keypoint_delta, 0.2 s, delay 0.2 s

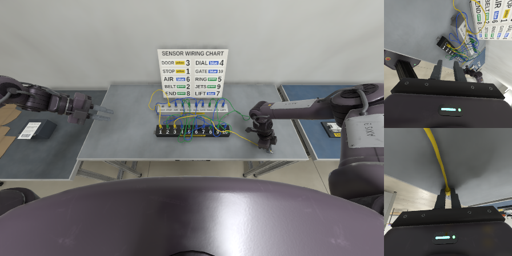R 436 691 251, 48 82 -32, 55 0 83, 12. L -364 459 325, 65 72 22, 53 -65 55, 28. Base. Head 0 60. Camera 706, 0 87 49, 100 0 0

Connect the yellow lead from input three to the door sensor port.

R498442503503504515490503495 L500500500 B500500500 E499500
